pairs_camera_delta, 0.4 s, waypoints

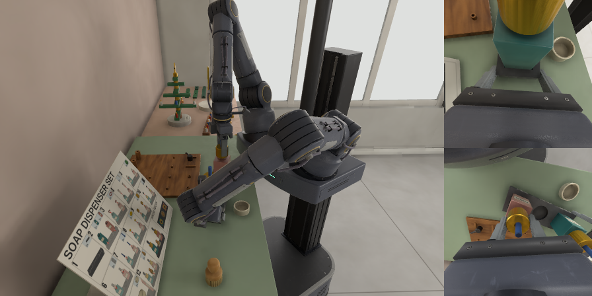R 0 6 1019, 0 86 50, 26 49 -83, 46. L -45 225 901, 13 34 93, 98 11 -18, 88. Base. Camera 672, 0 -86 -50

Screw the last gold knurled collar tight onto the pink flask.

R: position x=+0 y=+0 z=-1 rotation rx=+0.1 ry=+45.3 rz=+26.3 grip=-11 | L: position x=+0 y=+0 z=+0 rotation rx=+0.0 ry=+0.1 rz=+0.0 grip=-7
